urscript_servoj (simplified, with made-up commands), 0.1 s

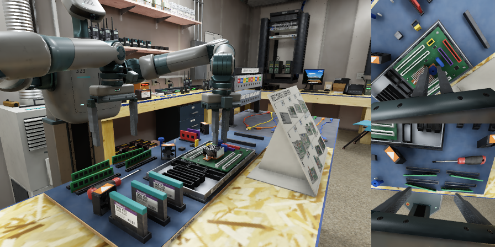R joints 94 29 -82 136 -81 94 -72, 390 -88 110, 0 0 -100, 0 -100 0, 128. L joints 106 34 -110 100 102 -77 34, 619 177 78, 0 0 -100, 48 88 0, 23. Torso joints 635. Camera 993 -475 325, -61 75 -24, 78 63 0
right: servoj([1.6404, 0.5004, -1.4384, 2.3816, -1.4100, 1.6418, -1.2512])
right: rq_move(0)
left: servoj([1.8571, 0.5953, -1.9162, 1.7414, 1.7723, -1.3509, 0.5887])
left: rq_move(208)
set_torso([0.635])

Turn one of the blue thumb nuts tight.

right: servoj([1.6412, 0.4996, -1.4381, 2.3813, -1.4090, 1.6421, -1.2507])
left: servoj([1.8327, 0.6036, -1.8788, 1.7419, 1.7572, -1.3779, -0.0360])
left: rq_move(255)
